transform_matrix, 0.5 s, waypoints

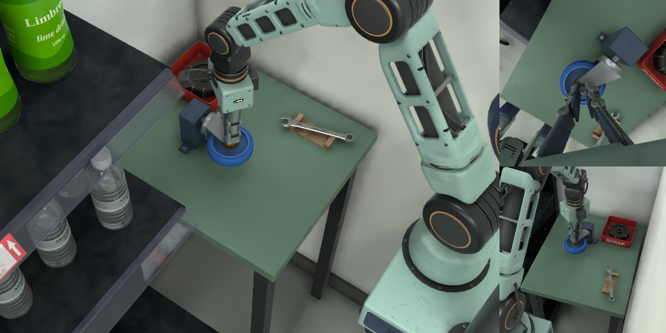R 511 -44 124, 0 0 -100, 80 -60 0, 11. Camera 5 673 1287, 30 -47 -83, -83 -56 2
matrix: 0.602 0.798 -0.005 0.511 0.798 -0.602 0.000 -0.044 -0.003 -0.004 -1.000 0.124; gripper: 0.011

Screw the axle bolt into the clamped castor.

matrix: 0.982 -0.189 -0.005 0.512 -0.189 -0.982 -0.005 -0.042 -0.004 0.006 -1.000 0.124; gripper: 0.008
